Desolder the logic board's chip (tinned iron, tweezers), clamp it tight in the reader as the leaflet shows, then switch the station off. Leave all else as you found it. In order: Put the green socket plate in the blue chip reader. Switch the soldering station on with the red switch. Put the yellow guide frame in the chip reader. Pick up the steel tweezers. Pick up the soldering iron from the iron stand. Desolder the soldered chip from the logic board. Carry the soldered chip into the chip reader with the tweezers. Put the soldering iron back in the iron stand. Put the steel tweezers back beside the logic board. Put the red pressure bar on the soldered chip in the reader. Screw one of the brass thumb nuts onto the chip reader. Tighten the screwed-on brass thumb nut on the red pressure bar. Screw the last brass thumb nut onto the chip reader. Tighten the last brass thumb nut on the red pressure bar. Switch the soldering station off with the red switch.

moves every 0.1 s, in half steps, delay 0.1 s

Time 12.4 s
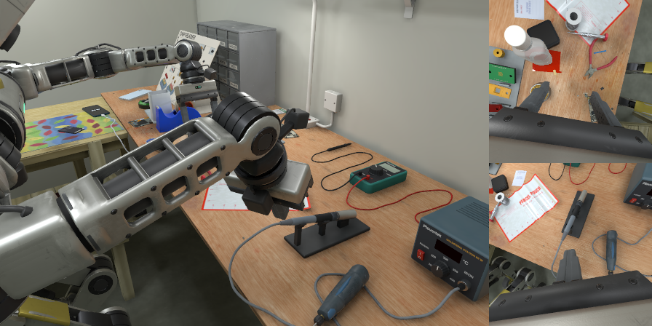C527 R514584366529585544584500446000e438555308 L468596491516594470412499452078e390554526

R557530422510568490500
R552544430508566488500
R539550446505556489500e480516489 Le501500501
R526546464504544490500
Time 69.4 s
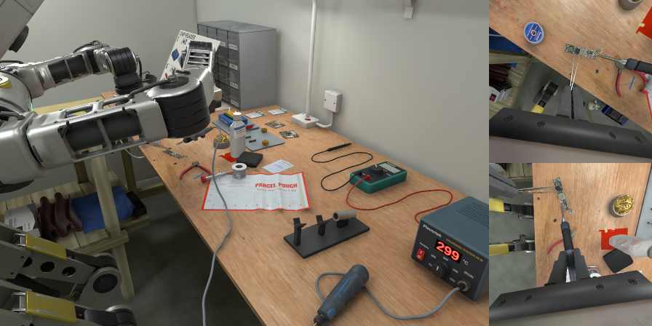C527 R467593468488598512570500571015e472546389 L429598478509599511577500436001e386552532

R501498499 L500498503
R505490489500508500500 L503488506
R515480473500520500500 L506476511500502500500
R529472448500536500500 L514458524500508500500e486476506
R541472426499550501500 L521446536500510500500e476454508
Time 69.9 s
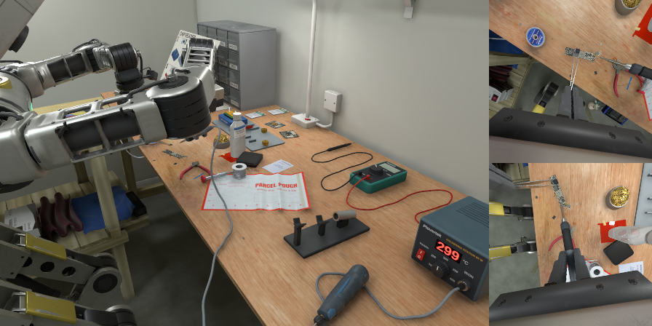C527 R469590464489598514577500563015e473545386 L430594480509599511576500435001e385551533

R547482412500556503500 L527452547500510500500e472460509
R548494408500556500500e498492402 L532468557500512500500
R551498408500554500500 L536484567500512500500
R551498408500554500500 L539494572500510500500
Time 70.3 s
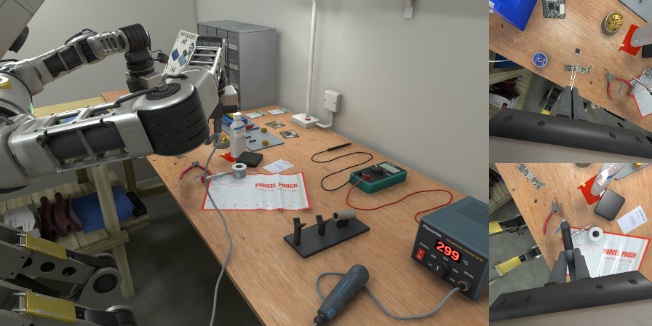C527 R479587445495598517596500527015e474542367 L436585491510599510570500429001e380544535

R551500405499556501500 L539500572500510500500
R551500405499558501500 L539500569501512499500
R551500405499558499500 L538500568501512499500
R551500405499556499500 L539500569501510499500
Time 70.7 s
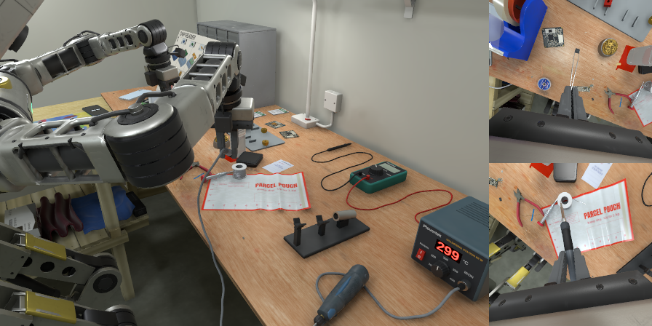C527 R490587425502598518599501484015e470544348 L444585506511599509564500423001e377546536

R549500406500554500500 L538500571500510500500
R549500406500554500500 L539500572500512500500
R551500405499556499500e470504450 L539500569501512499500
R549500406499556499500e472502457 L540500568501510499500
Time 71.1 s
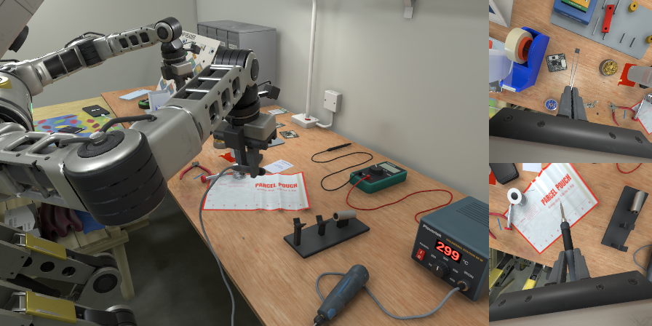C527 R501587404510598515584500446015e464546334 L453585522511599507557500418001e378548536

R549498404500556500500 L539502569501510499500
R546500407500552500500 L539508569501512499500
R537500428500542500500 L537514560501510499500
R524500454499528501500 L537518548501506501500
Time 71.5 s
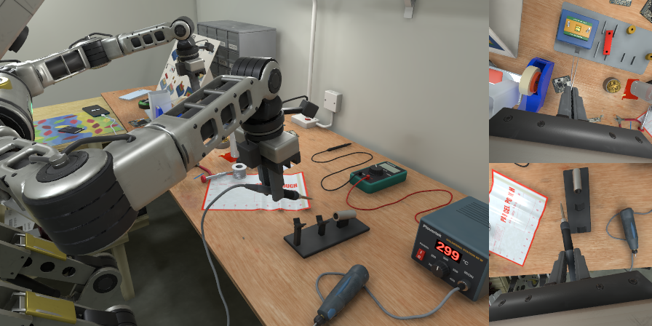C527 R512587384515598511556501417015e458548325 L461586537512599507551500414001e383548534

R512500478 L535518533
R504500493499504499500 L533516523501502499500
L526512513
L517508508
